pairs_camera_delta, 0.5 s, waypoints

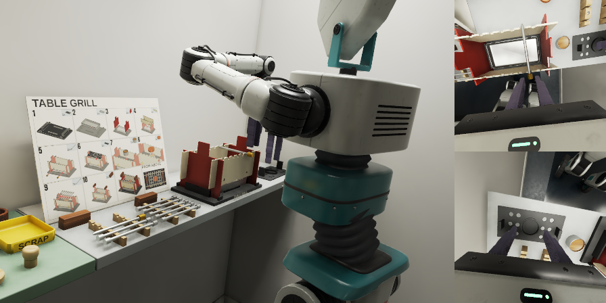R 193 32 1526, -12 97 21, -53 12 -84, 73. L 87 -29 1215, -12 97 22, 55 -12 83, 28. Base. Camera 397, 12 -97 -21

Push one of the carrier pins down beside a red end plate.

R: position x=+0 y=+0 z=+0 | L: position x=-3 y=+35 z=+7 | base forward=+0 left=+0 turn_left=+0.0
